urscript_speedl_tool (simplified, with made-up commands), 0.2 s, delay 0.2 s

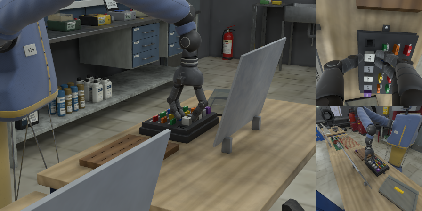R 107 543 1797, -1 100 0, -86 -1 51, 33, tips 0 -28 176, 15 27 178, -15 27 178. Base. Camera 624, 0 27 96, 100 -1 0

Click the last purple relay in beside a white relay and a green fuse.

speedl(in_tool([0.243, -0.009, -0.019, 0.00, 0.00, 0.00]), a=5)
rq_move(198)
set_thumb([0.000, 0.000, 0.000])
set_index([0.000, 0.000, 0.000])
set_middle([0.000, 0.000, 0.000])
set_base([0.000, 0.000, 0.00])
